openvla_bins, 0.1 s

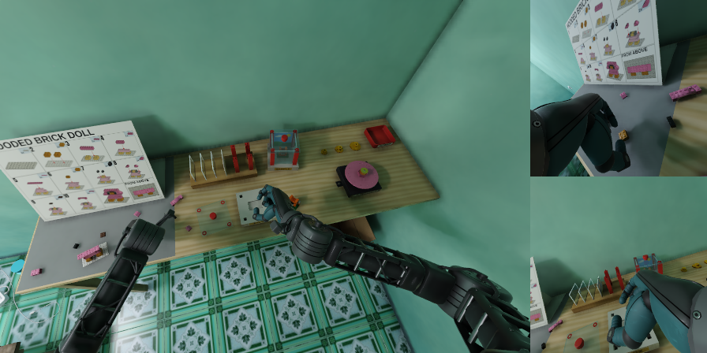R -28 84 639, -73 20 66, 21 -85 49, 13, tips 18 27 106, 18 67 108, 7 43 74, -10 40 66. L -385 200 728, 1 51 86, 91 35 -21, 15, tips 17 -26 106, 17 -68 108, 6 -43 74, -10 -40 66. Base. Head -13 60. Camera 1515, 0 -50 -87

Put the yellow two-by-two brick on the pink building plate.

128 128 128 128 128 128 34 128 128 128 128 128 128 128 128 128 128 128 128 128 128 128 128 128 128 38 128 128 128 128 128 128 128 128 128 128 128 128 128 128 128 128 128
